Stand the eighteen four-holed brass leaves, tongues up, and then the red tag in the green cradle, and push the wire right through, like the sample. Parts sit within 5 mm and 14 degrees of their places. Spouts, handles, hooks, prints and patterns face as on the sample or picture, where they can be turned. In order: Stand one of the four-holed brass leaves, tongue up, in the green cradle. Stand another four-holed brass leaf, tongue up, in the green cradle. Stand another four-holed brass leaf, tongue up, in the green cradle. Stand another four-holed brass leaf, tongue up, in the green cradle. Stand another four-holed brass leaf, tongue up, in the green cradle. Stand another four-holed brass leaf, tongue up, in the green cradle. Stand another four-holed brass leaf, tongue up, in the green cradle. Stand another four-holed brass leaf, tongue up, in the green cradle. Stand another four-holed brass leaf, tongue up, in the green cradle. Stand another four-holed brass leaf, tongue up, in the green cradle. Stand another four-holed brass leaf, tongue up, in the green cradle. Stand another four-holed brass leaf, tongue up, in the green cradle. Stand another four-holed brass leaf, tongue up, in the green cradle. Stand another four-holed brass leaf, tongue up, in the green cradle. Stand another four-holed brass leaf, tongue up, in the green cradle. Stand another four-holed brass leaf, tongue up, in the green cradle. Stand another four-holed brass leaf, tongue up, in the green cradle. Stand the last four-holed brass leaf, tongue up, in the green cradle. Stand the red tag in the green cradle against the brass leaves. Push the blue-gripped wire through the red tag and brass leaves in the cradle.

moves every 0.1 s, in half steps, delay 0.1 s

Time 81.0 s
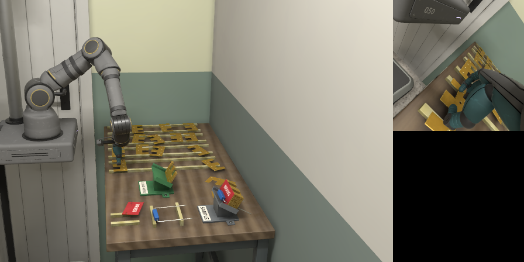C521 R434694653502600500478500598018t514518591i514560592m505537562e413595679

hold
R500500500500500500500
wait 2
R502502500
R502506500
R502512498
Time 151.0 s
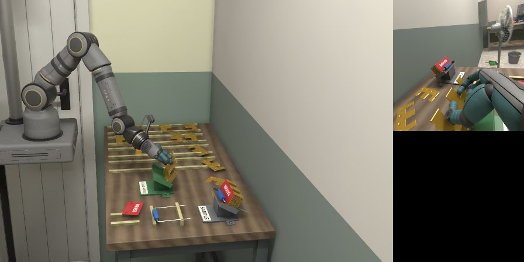C521 R486675616580558515518500402010t516523591i515553592m506537553e405586660

R490534498
R492524499
R496514497
R496508497t500503499i500495498
Rt500501499i500498499
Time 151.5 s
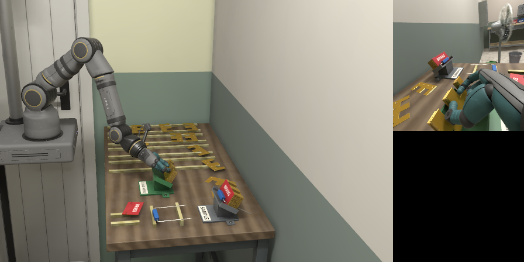C521 R484682616580558515519499402010t516523591i515553592m506537553e409590659

Rt500499500i500501500
R500500500t500498500i500502500
Rt500497500i500503500
Rt499495500i499506499m500499503
Rt499497500i499506500m500499506
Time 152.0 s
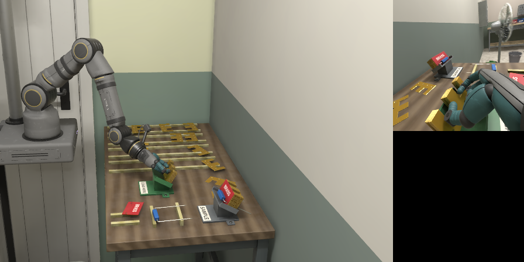C521 R483682616580558515519499402013t515521591i515555592m506537553e409590658

Ri500504500m500499506
Ri500502500m500500505
Rm500500504
hold
hold
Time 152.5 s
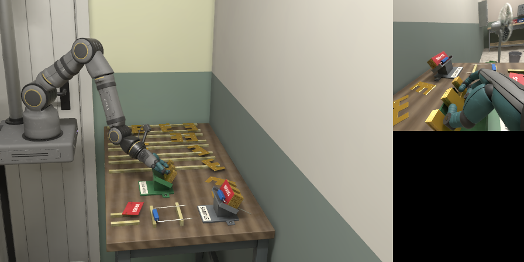C521 R484682616580558515519499402018t514518591i514561592m506536561e409590659

R496494499
R490488498
R480480498
R475474502
R476468518500500502500
R482466541
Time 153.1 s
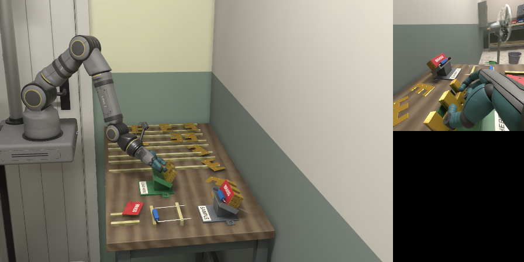C521 R481679616580558515519499402018t514518591i514561592m506536562e406587659

R489468579499498506500e466466553
R494476611499498508500
R491494639498498512500
R484514652497500514500
R476526654497498518500
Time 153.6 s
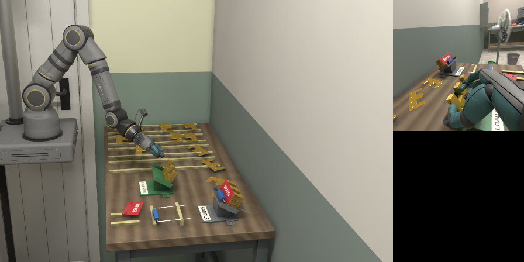C521 R478674633578561515520499402018t514518591i514561592m506536562e399580670

R469530649496498522500
R462528639495498526500
R458528630495500530500
R451526625494500533500
R443526622493500537500
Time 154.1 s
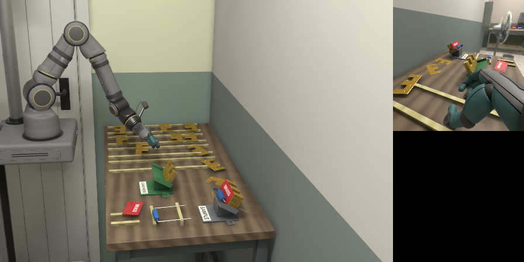C521 R470680666566574513521499402018t514518591i514561592m506536562e394579684

R433528622492500541500
R424528624491500547500
R414530624493500552500
R404530623492500555500
R399532616491498557500
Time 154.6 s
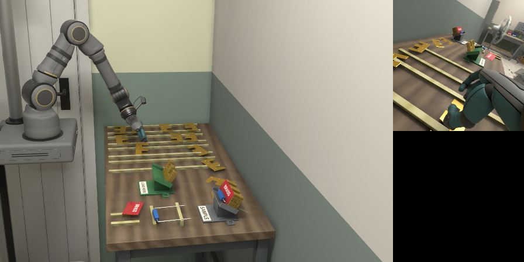C521 R454686694540591508521499402018t514518591i514561592m506536562e391580691

R401530606490498555500
R415526586491500547500
R431520565493500537500
R456512539498500524500
R476506520499500514500
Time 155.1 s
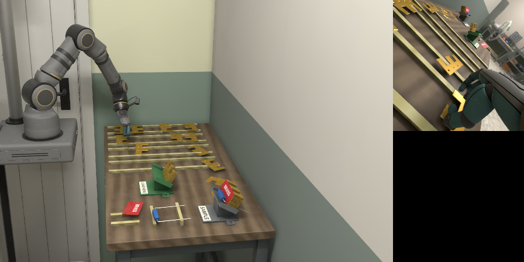C521 R433693716503600501522501403018t514518591i514561592m506536562e394586698

hold
hold
hold
hold
hold
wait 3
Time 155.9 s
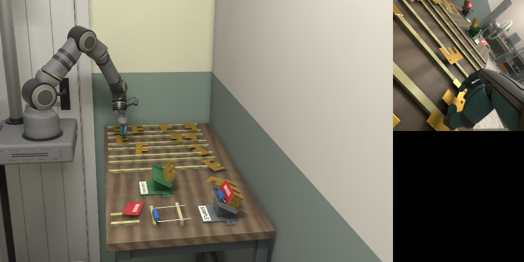C521 R429694718497600501522502403018t514518591i514561592m506536562e395587699

R501502496
R503506496
R503512496
R502516498
R500514498
R500512498500500502500
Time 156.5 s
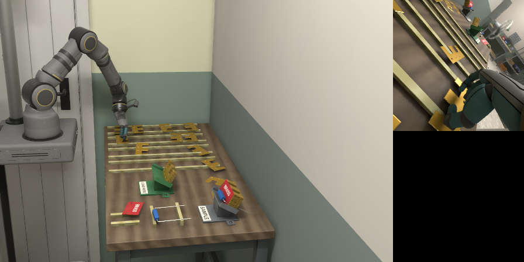C521 R430696718497600501522502402018t514518591i514561592m506536562e396588699

hold
hold
hold
Rt500503500i500497500
Rt500506500i500495500
Ri500495500
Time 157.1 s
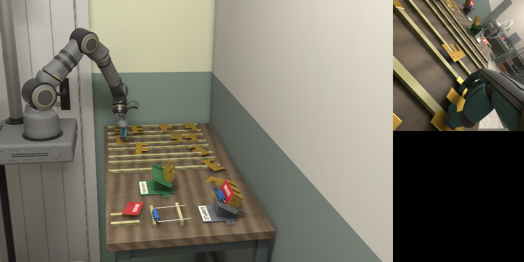C521 R429697718496600501522502402016t514519591i514560592m506536562e397589700

Ri501495500
Ri501495500
Ri501495500
Rt500499499i500498499
Rt500502498i500497498m500500498
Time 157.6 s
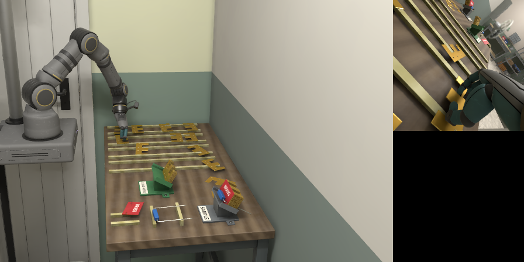C521 R429697718496600501522502402010t514522591i515553592m506536562e397589700

Rm500500497
R500496500t501506498i501495498
R500490500i501494498m500500497
R500484498
R500478498m500500497
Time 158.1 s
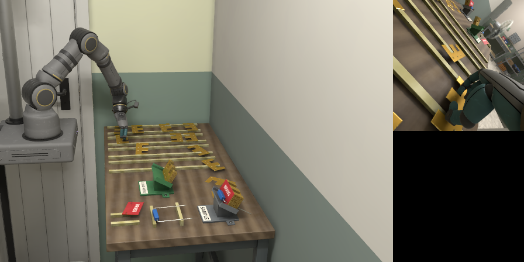C521 R429696718496600501522502402009t515523591i515554592m506536558e397589700

R500474498
R500474498
R500478498t500506497i501494497m500500498
R502484498
R500490498
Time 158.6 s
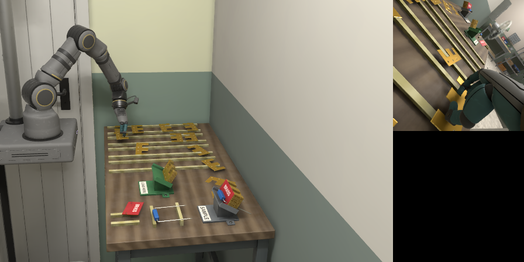C521 R429692718496600501522502402009t515523591i515553592m506536555e395586698

Rm500501498
hold
hold
R505498497500500498500
R509496494501500496500
R519492485502502490500
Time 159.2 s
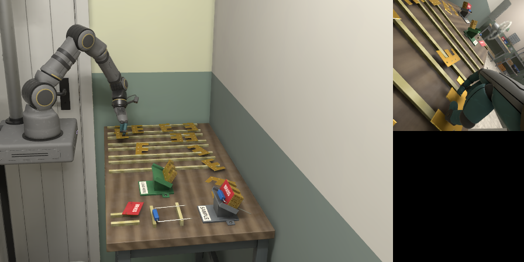C521 R429691718497600501522502402010t515523591i515554592m506537553e395586697

R531488475503502482500
R548484462507500473500
R562480448508500467500
R572476438509500461500
R577474433508502459500
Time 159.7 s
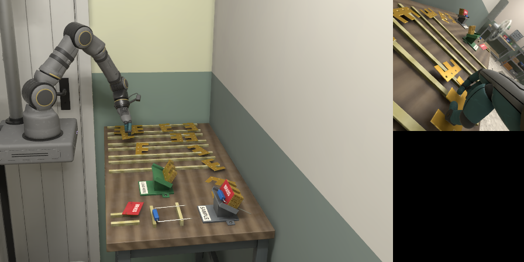C521 R438688712511599504522502402010t515523591i515554592m506537553e392583694

R576472431508500457500
R574472428508500457500
R571472426508500457500
R565474424509502461500
R560476426509500463500
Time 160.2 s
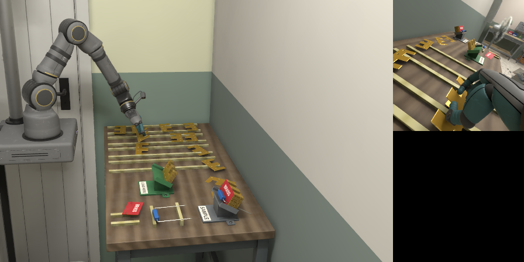C521 R455682697542590510522501402010t515523591i515554592m506537553e389579689

R556476427508500467500
R552476428506500469500
R548476427505500470500
R544478427505500472500
R542476424507500475500
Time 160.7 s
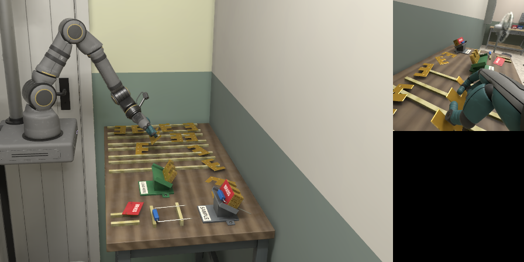C521 R469677682564576515522501402010t515523591i515554592m506537553e390578686

R539476422506500477500
R537474419506500479500
R536474417504500480500
R534472413504500480500
R532470406503500482500
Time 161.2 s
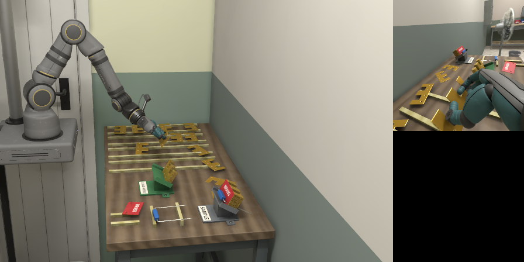C521 R478671664576563518522502403010t515523591i515554592m506537553e392578681

R530470402505500487500
R527474397504500491500
R523480395503500494500
R518492393
R514504393
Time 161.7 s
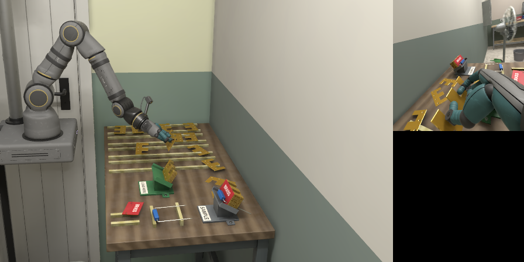C521 R484665643582554520522502403010t515523591i515554592m506537553e395578672

R511518398
R507528406502500502500
R504532423
R501528441501500504500e523522472
R501518464500500502500
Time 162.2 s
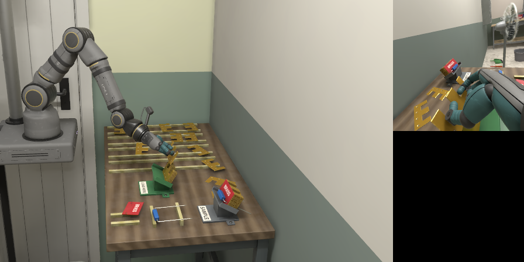C521 R487669621581555521522503403010t515523591i515554592m506537553e401582662

R500510480
hold
hold
hold
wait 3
R500500502
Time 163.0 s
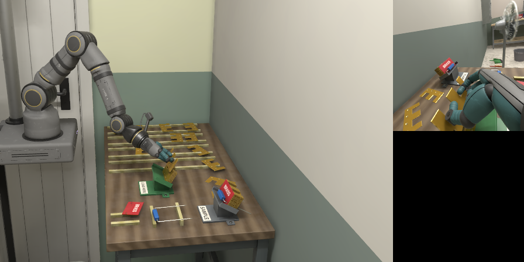C521 R487671616581555520522503403010t515523591i515554592m506537553e403584659

hold
hold
hold
R498504500498502500500
R496510499496504499500
R494522499496506499500
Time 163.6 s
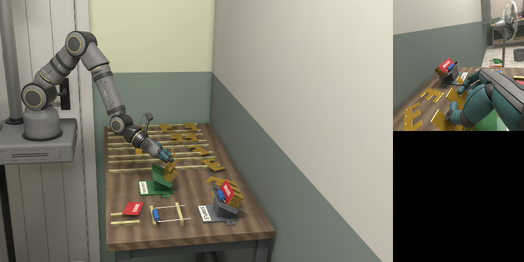C521 R486672616581555520522503402010t515523591i515554592m506537553e404584660

R492532499496506499500
R490538498
R488538498498504500500
R490530498498502500500
R492524499
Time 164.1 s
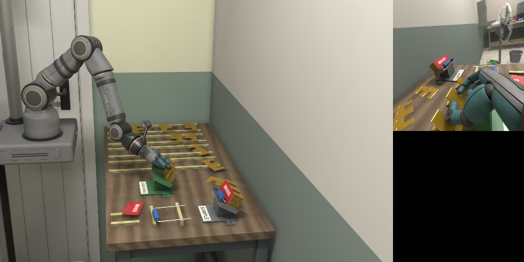C521 R484679616582555515518500402010t515523591i515554592m506537553e408588660

R494516499
Rt500504499i501495498
Rt500501499i500498499
Rt500499500i500501500
R500500500t500498500i500502500
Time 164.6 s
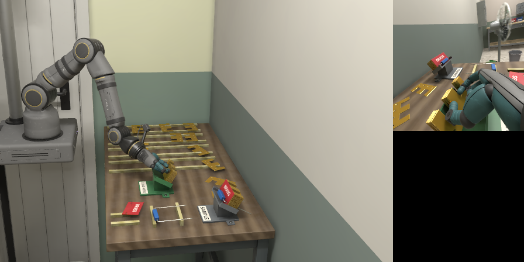C521 R483682616582555515518500402010t515523591i515554592m506537553e410590660

Rt500497500i500503500
Rt499494500i499507499m500499504
Rt499497500m500500505
Rm500500505
Ri500501500m500500505
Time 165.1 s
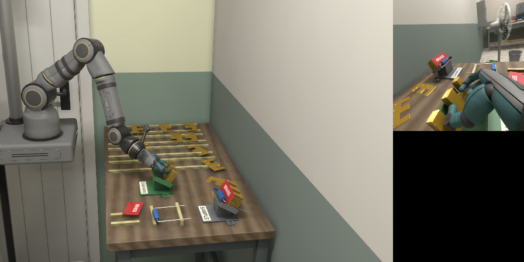C521 R483682616582555515518500402018t514518591i514560591m506537557e410590660

Rm500500505
hold
hold
R494494499
R488488498
R480478496
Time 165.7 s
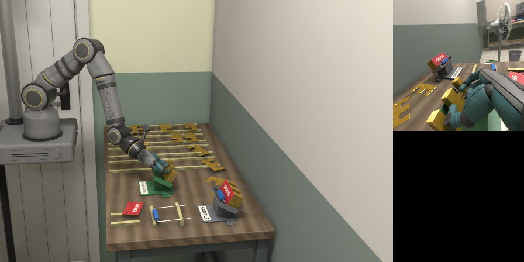C521 R483682616582555515518500402018t514518591i514561591m506537562e409590660

R480470498496498501500
R488464512487492502500
R502458531477482504500
R523454561460470507500
R539456586445460510500
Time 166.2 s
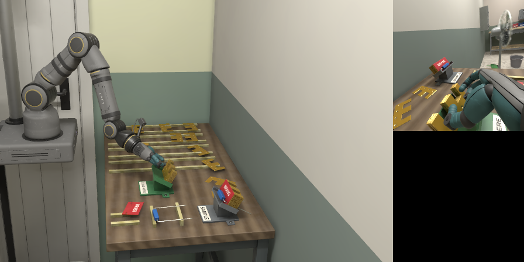C521 R480675617581557515522494403018t514518591i514561591m506537562e405585662

R548474617435450512500
R546492635432442516500
R540512650432436516500e508514567
R530520658434432516500
R519526664436430517500
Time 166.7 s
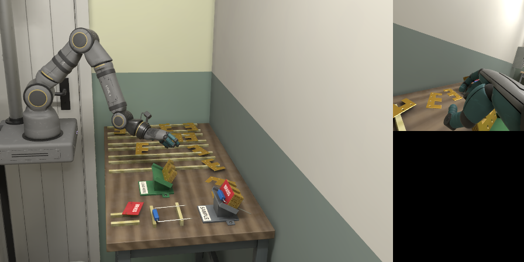C521 R489671642568572513558457431018t514518591i514561591m506537562e404584674

R506526666440430517500
R490528667446428517500
R475526666450428517500
R462526662454426518500
R449526657456426518500
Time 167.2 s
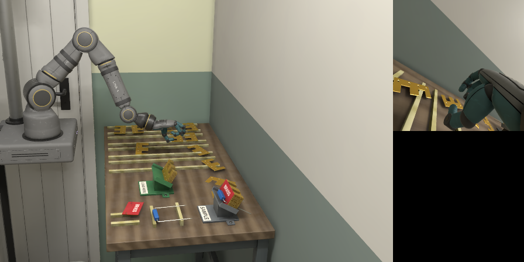C521 R489677679552585510586449494018t514518591i514561591m506537562e402586686

R434526649460424519500
R421526644462424519500e468486519
R408524636466424520500e470484511
R397524627468424520500e475486505
R389524616472424521500e483486495
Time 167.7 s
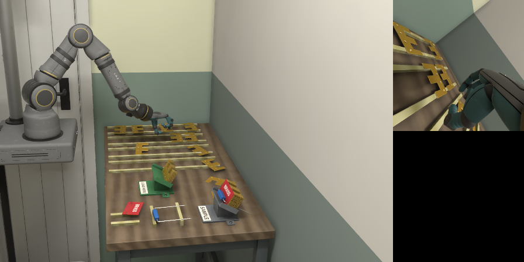C521 R473684713534594506576469557018t514518591i514561591m506537562e395583691

R381524606476424522500e489490494
R375524593480426523500
R369524584482428523500
R367522571486430522500
R371522562488432522500
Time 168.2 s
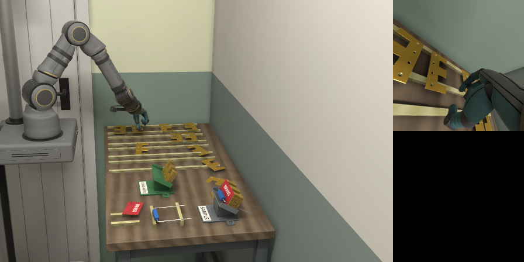C521 R446689736517599502534493594018t514518591i514561591m506537562e392580690

R386520546492442521500
R407516532495454517500
R438510517496470511500
R464506508499482508500
R485502503499492504500
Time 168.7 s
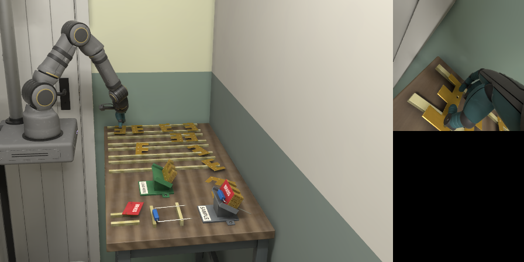C521 R422693747504600499493501600018t514518591i514561591m506537562e391581693

hold
hold
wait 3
R503500496
hold
R503498496
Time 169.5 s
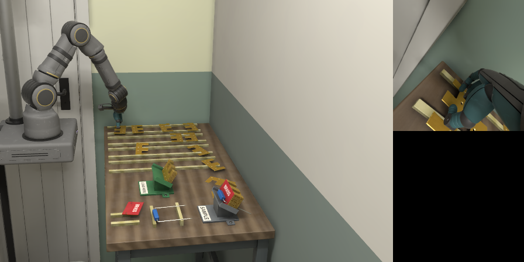C521 R420694747503600499490502599018t514518591i514561591m506537562e391581694

hold
hold
hold
R500504498
R500508498
R500512498
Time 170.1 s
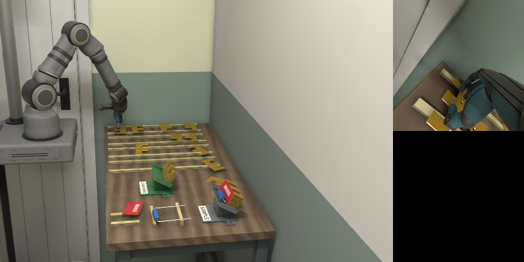C521 R420694747503600499490502599018t514518591i514561591m506537562e391581694

R502514498
R502514498
R500512498
R500506500
hold
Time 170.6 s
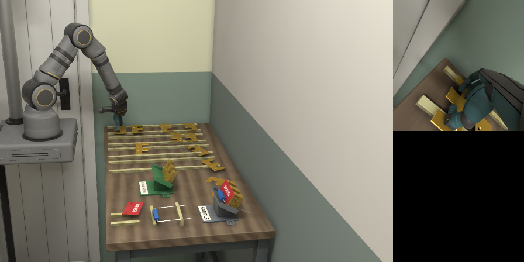C521 R420697747503600499490502599018t514518591i514561591m506537562e393583695

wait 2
Rt501505499i501495500
hold
Ri500495500
Rt500502500i500495500
Ri500495500
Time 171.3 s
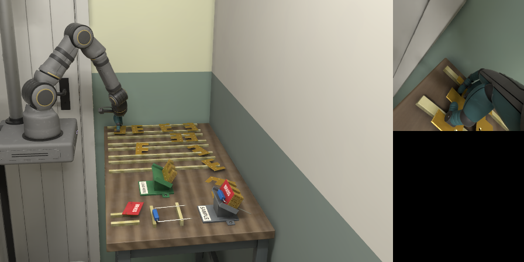C521 R420697747503600499490502599012t514522590i515556591m506537562e393583695

Rt500502500i500497500
Rt500500499i500499499
Rt500503498i500497498m500500498
Rt501504498i501496498m500500497
hold
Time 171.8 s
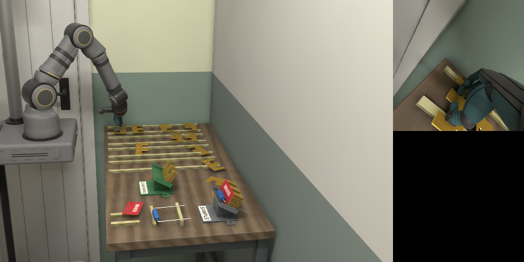C521 R420697747503600499490502599010t514523590i515554591m506537561e393583695

R500498498t500505498i501494498m500500497
R500494498
R502488498m500500497
R502480498
R500476498
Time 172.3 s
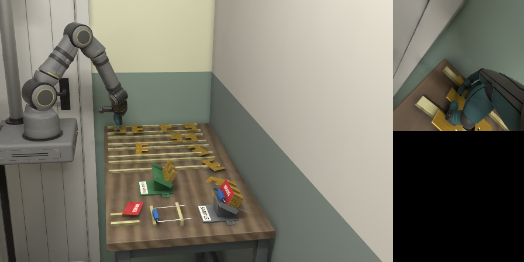C521 R420696747503600499490502599010t514523591i515554592m506537557e393583694

R500474498m500500498
R500476498
R500480498
R500486498m500500498
hold
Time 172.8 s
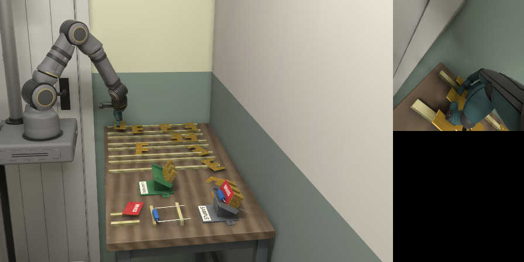C521 R420691747503600499490501599010t514523591i515554592m506537555e390580693

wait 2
R502498498
R507498495500504498500
R517496487501512496500
R528492479503520494500
R541488467504530491500
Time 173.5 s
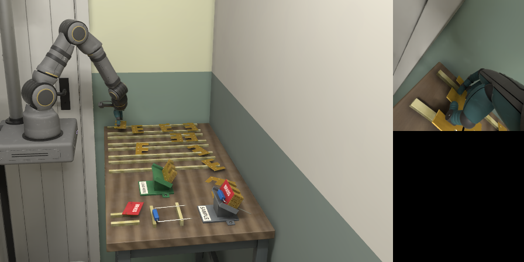C521 R421691746504600499492502600010t514523591i515554592m506537553e389580692

R550486460506536489500
R555486453506540489500
R556484451506540489500
R556484451506540489500
R554484449508540487500
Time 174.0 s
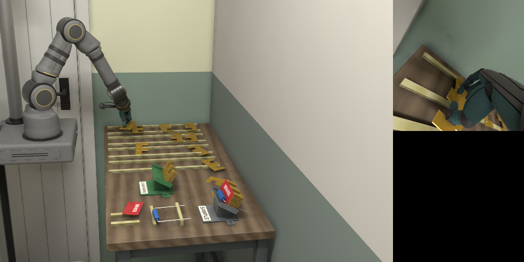C521 R432688738511599501519497598010t514523591i515554592m506537553e388577687

R555486447508542487500
R555486447510542488500
R555484443512544488500
R558484438514546488500
R560482430515548486500
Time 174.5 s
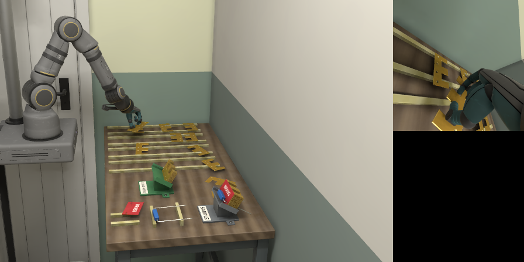C521 R444685727520598503548487587010t514523591i515554592m506537553e386575685

R561482424517550487500e499500504
R562480418519554485500
R563480414521556486500
R559482409523556486500
R558482405525554486500
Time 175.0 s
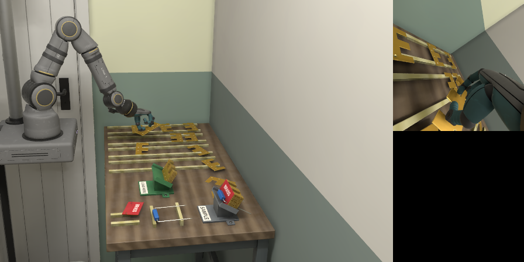C521 R458681710532595506575471559010t514523591i515554592m506537553e387576685

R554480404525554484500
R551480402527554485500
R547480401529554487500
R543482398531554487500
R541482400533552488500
